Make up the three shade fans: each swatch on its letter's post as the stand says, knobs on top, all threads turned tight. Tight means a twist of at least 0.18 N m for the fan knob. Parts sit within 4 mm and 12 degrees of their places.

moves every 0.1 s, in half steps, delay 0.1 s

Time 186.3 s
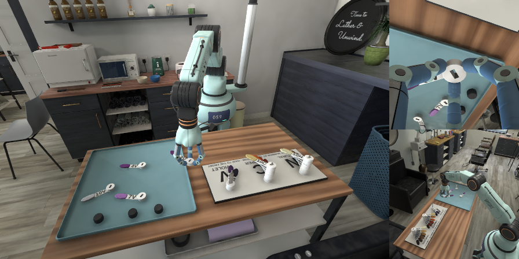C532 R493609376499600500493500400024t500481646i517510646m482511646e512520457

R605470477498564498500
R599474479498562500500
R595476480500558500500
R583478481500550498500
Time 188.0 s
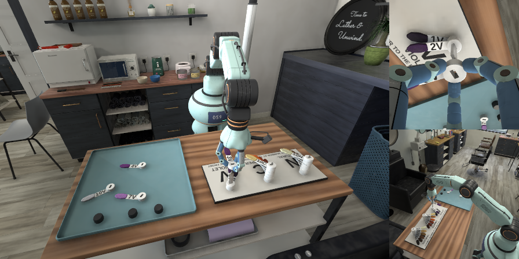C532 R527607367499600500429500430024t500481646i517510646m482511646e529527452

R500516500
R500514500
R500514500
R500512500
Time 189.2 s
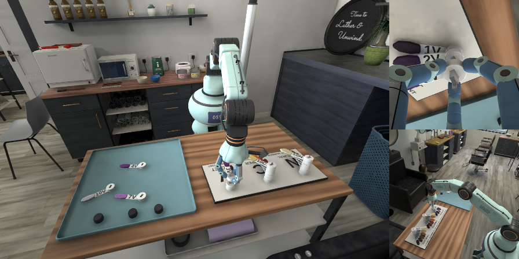C532 R527621367499600500429499430024t500481646i517510646m482510646e529532450

R500522500
R500512500
hold
hold
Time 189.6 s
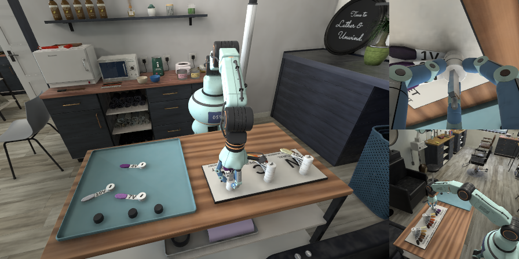C532 R527626367499600500429499430024t500481646i517510646m482511646e529534449

Rt500511495i484491492m515492493
R500500500t500499500i499500500m501500500
Rt500498500i502501500m498501500
R500498500t500496500i503502500m497502500
R500482500t500492500i507504500m493504500
R498460500500496500500t500491500i508505500m492504500
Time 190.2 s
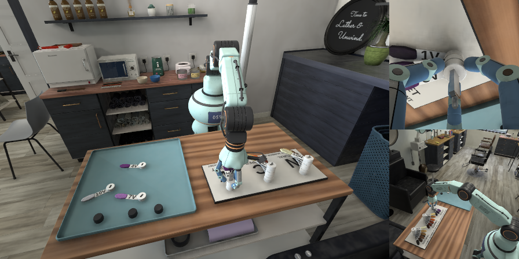C532 R527625367499600500429499430031t500477646i520512647m480512646e529534449

R494436501500486500500t500494500i505503500m495502500
R485428506502476500500t500498500
R458444516502468500500
R429466525500464500500
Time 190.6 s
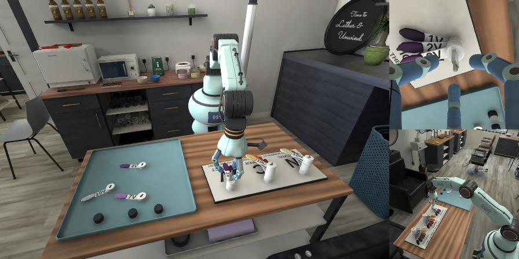C532 R525612368499600500438499421045t500470646i526515647m474515647e529528452

R414492531500462500500
R414510533500462500500
R414518531502464500500
R414520531502464502500
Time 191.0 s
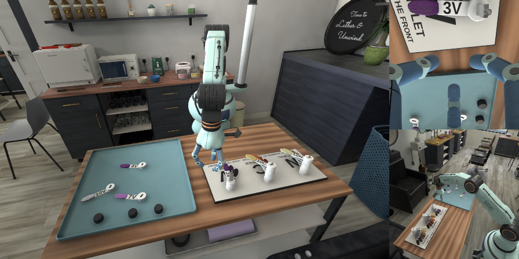C532 R507611375500600499463499407045t500470646i526515647m474515647e521520456

R412520531500464502500
R412518533500462500500
R414520533502462500500
R414520531502462502500
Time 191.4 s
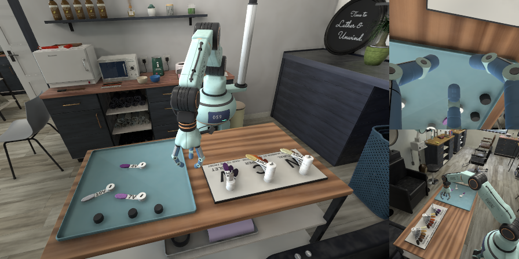C532 R488615382500600500490500400045t500470646i526515647m474515647e511518459

R412520531500464502500
R414520531500464500500
R414520531500464500500
R414518531500464500500
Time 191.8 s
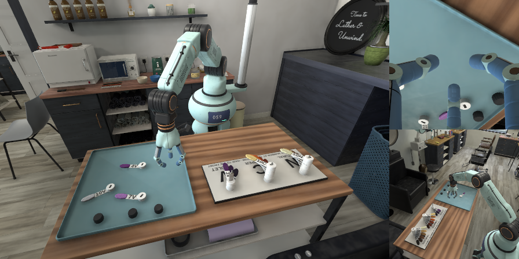C532 R469620389500600500518500402045t500470646i526515647m474515647e502519461

R416518531500462502500
R416520531502462502500
R414520531502464502500
R418518529500466500500
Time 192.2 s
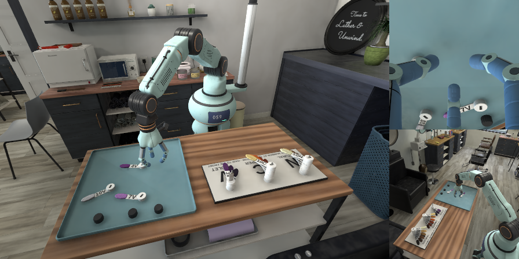C532 R450624396499600500545500411045t500470646i526515647m474515647e492522463

R435514523500472500500
R452510517500478502500
R477506510
hold
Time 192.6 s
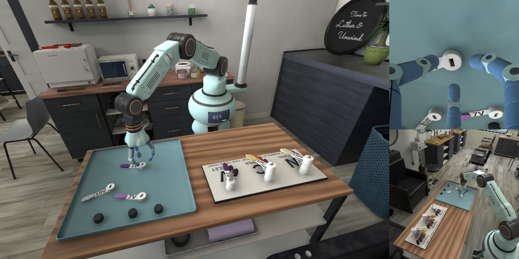C532 R437627401499600500561500421045t500470646i526515647m474515647e484527465

R500500500500500500500
hold
hold
R498514498
R498528498
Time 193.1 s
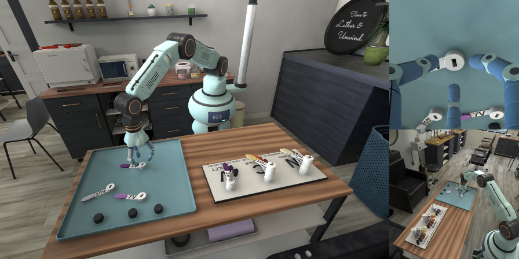C532 R437627401499600500561500421045t500470646i526515647m474515647e484527465

R498530498
R500524500
R500518500
R500512500
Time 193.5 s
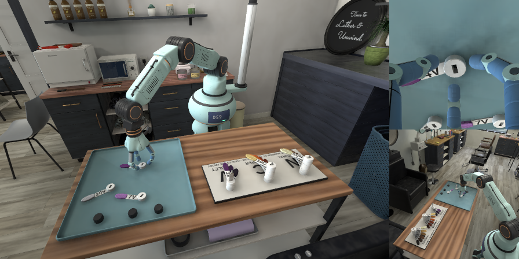C532 R437633401499600500561500421045t500470646i526515647m474515647e483531464

R500506500
hold
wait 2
Rt500504500i495497500m504498500
hold
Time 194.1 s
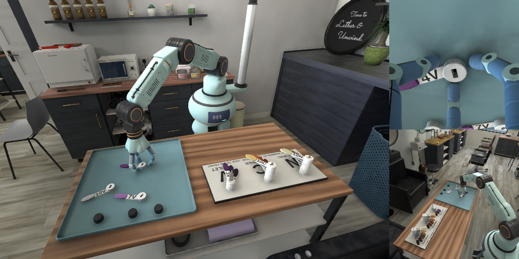C532 R437634401499600500561500421045t500470646i526515647m474515647e482531463

Rt500504500i495497500m504498500
Rt500504501i495497500m504498500
Rt500504501i495497500m504498500
Rt500505500i495497500m504498500
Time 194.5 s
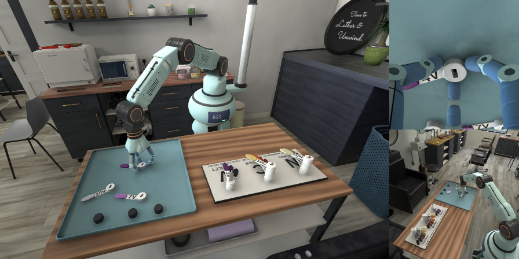C532 R437634401499600500561500421034t500475646i521512647m478513647e483531463

Rt500506500i495497500m504497500
Rt500502499i498499499m502499499
Rt500510496i487493493m512493494
Rt500518490i477487485m523487486
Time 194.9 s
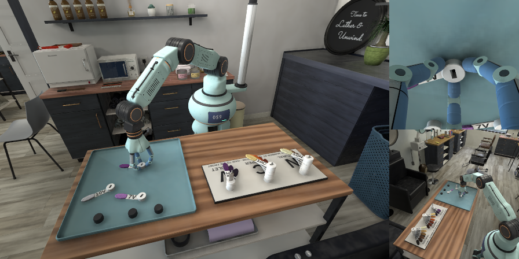C532 R437634401499600500561500421028t500478647i518510647m480512647e483531464

Rt500524487i471483479m529483481
Ri472484480
R500490500t500522488i473484481
R500470500
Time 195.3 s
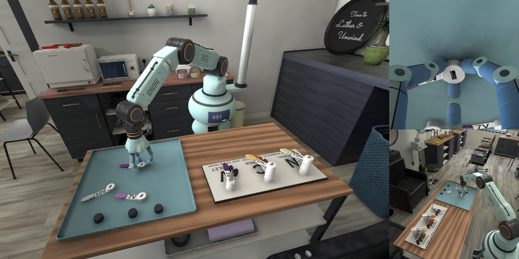C532 R437634401499600500561500421024t500480646i516509646m481511646e482531463

R508454497500502500500
R521448492500508500500
R544450485500518500500
R569456475500528500500
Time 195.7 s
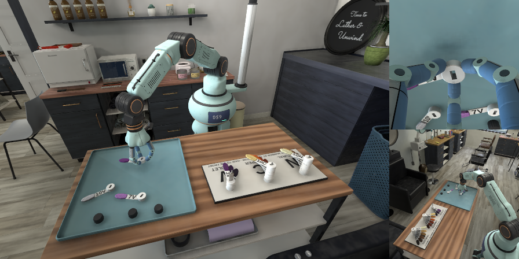C532 R440625400499600499558500418024t500480646i516509646m481511646e485526465

R588464467500534500500
R594472466500536498500
R598476464500536498500
R596478466500534500500
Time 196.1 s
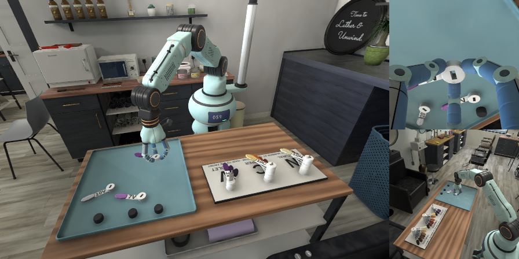C532 R459617393499600500535500406024t500480646i516509646m481511646e495519463

R598476464500536500500
R596478466500536498500
R596478464500536498500
R594478466500536498500
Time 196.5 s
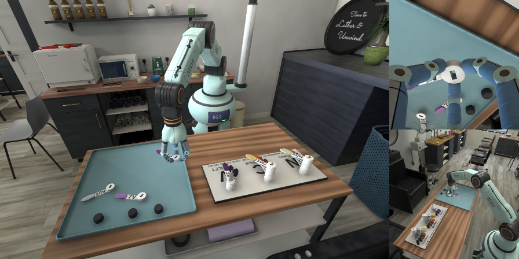C532 R480612385499600500509500400024t500480646i516509646m481511646e506516461

R596478466498536500500
R598478466498536500500
R598476464500536498500
R596478464500538498500i472485482m528483481
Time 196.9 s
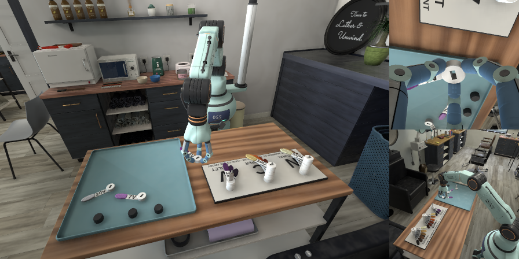C532 R501607377499600500482499402024t500480646i516509646m481511646e516516459

R594478466500536500500
R590478467500534500500
R577482472498530498500
R557488478498522498500
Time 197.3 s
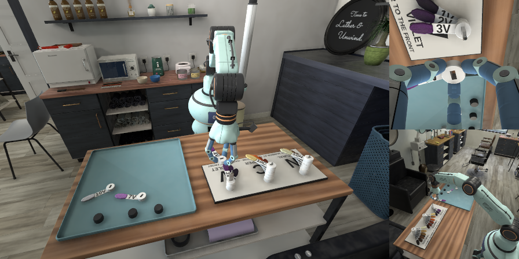C532 R521602369499600500456500410024t500480646i516510646m481511646e525521455

R536492488500512500500
hold
R502500498
hold
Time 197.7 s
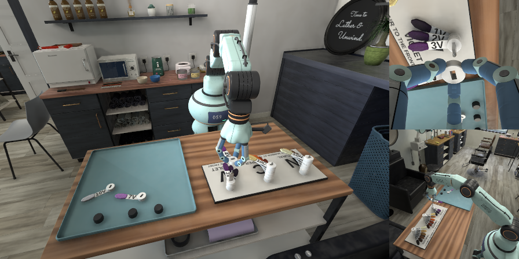C532 R527601367499600500449500414024t500480646i516510646m481511646e529525453

R500500500
R500508500
R500522498500498500500
R500532498
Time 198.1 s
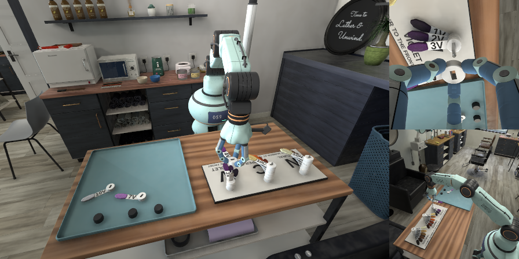C532 R527602367499600500450500414024t500480646i516510646m481511646e529525453

R500532500
R500528500
R500524500t500521489m529484481
R500518500
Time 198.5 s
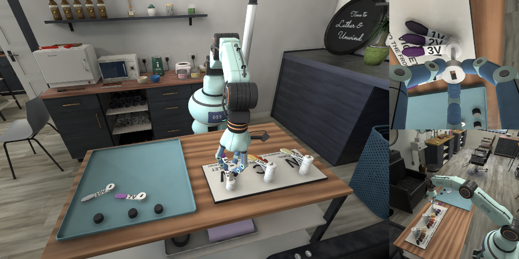C532 R527609367499600500450500413024t500480646i516510646m481511646e529527452

R500512500
R500512500
R500512500
R500514500
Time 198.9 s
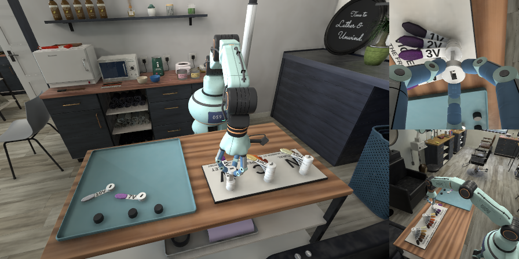C532 R527612367499600500450500413024t500480646i516510646m481511646e529529451

R500516500
R500522500
R500528500
R498534500
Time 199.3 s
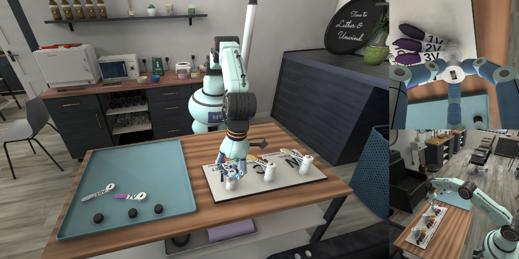C532 R527616367499600500450500413024t500480646i516510646m481511646e529530451

R498534500
R500528500
R500518500
R498508500
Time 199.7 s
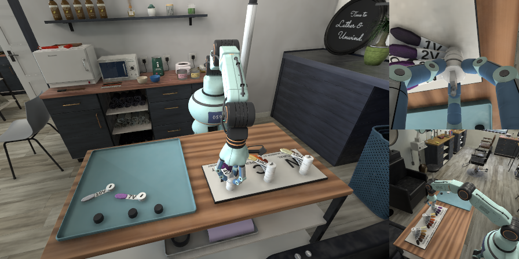C532 R527622367499600500450500413024t500480646i516510646m482511646e529533450

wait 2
Rt500511495i485492492m516491492
R500500500t500500501i499500500m501500500
Rt500498500i502501500m498501500
R500498500t500496500i503502500m497502500
R500484500500498500500t500492500i508505500m493504500
R500468500500492500500t500491500i509505500m493504500
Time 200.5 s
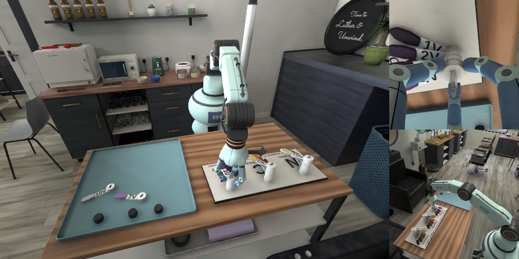C532 R527622367499600500450500413030t500477646i519511647m479512646e529533450

R500460500500480500500t500495500i506503500m496502500
R500462502500466500500
R498460504500452500500
R497462508500442500500
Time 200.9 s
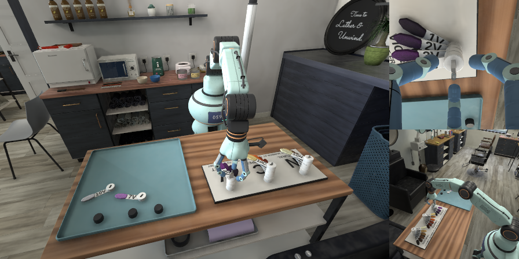C532 R527615367499600500464499407045t500470646i526515647m474516646e529529451

R495462510500436500500
R495462513502432500500
R492466517502436500500
R492472519500442500500
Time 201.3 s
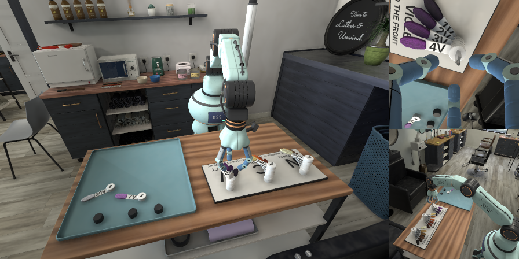C532 R526607369499600500510500400044t500470646i526515646m474515646e529523454

R492478517500450500500
R493484513502462500500
R495490508502480500500
R498496504500494500500
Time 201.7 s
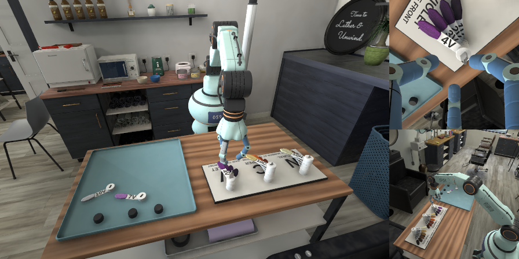C532 R525602373500600500546500411044t500470646i526515646m474515646e528517457

hold
hold
hold
B500498500
B500494500
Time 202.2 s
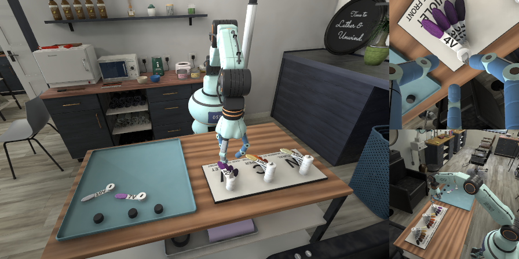C532 R525601373500600500548500412044t500470646i526515646m474515646e528516458

B500490500
B499486500
B499483500
R500500500 B499479500
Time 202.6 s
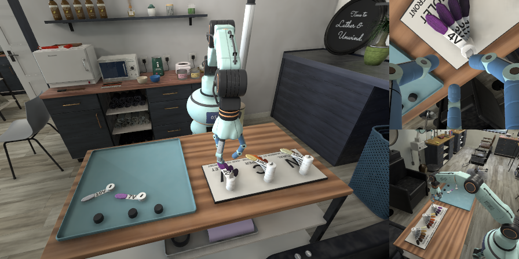C532 R521601373499600500548500412044t500470646i526515646m474515646e524516457

B499476500
B499473500
B499470500
B498469500
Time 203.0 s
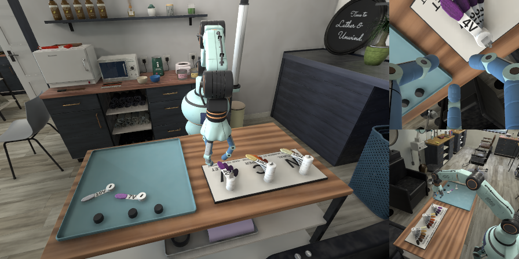C532 R511601371499600500548500412044t500470646i526515646m474515646e514516455

B498466500
B498464500
B499463500
B499463500
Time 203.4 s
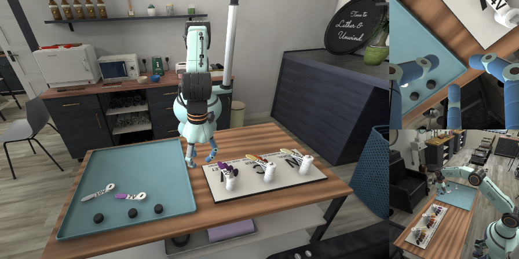C532 R496601368499600500548500412044t500470646i526515646m474515646e500516453

B498462500
B498462500
B498462500
B499463500
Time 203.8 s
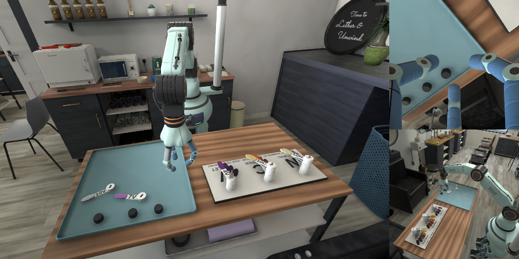C532 R480601366500600500548500412044t500470646i526515646m474515646e483516450

B499465500
B498466500
B498468500
B499469500
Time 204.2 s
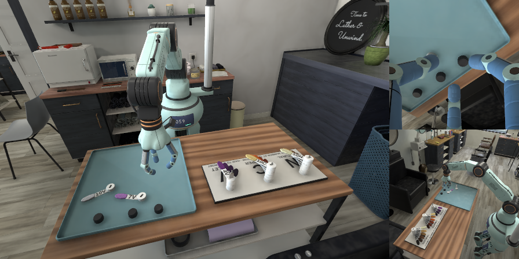C532 R464601363500600500548500412044t500470646i526515646m474515646e468516447

B499473500
B499475500
B499479500
B499483500
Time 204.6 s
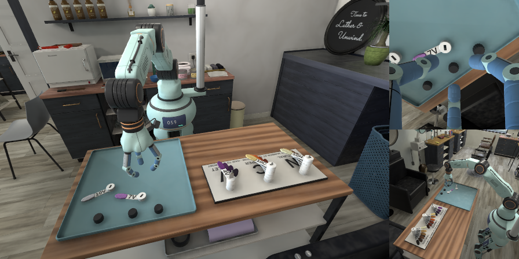C532 R452601361500600500548500412044t500470646i526515646m474515646e456516445

B499486500
B500490500
B500494500
hold
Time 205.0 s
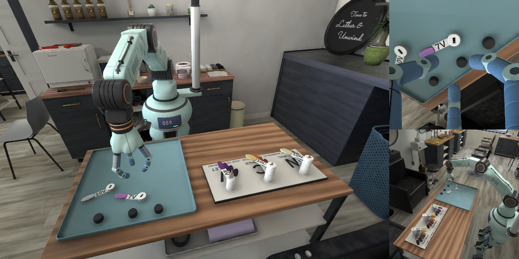C532 R446601360500600500548500412044t500470646i526515646m474515646e449517444

hold
hold
R500518500
R498538500
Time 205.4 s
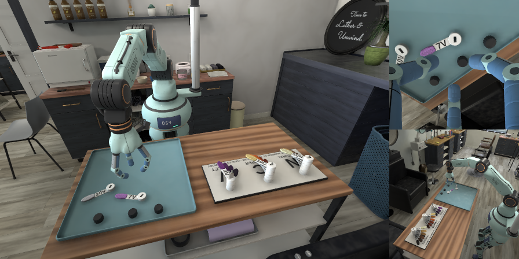C532 R446601360500600500548500412044t500470646i526515646m474515646e449517444

R498558500
R498570500
R498576502
R496572500
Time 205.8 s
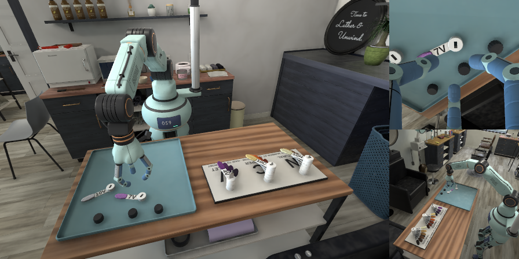C532 R445613360500600500548500412044t500470646i526515646m474515646e449521441

R498556500
R498540500
R500520500
hold
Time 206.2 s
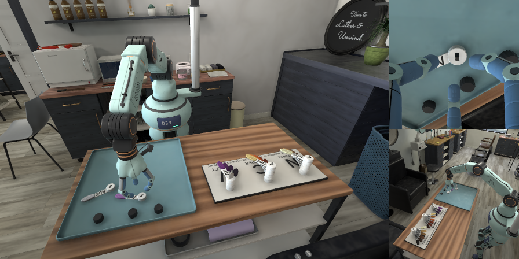C532 R445625359500600500548500412044t500470646i526515646m474515646e448526439

hold
R500500500
R500504500
R506518501
R510534501
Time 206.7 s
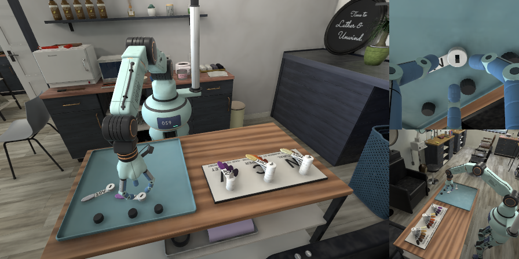C532 R445626359500600500548500412044t500470646i526515646m474515646e448527438

R508536501
R502526500
R500518500
R500512500
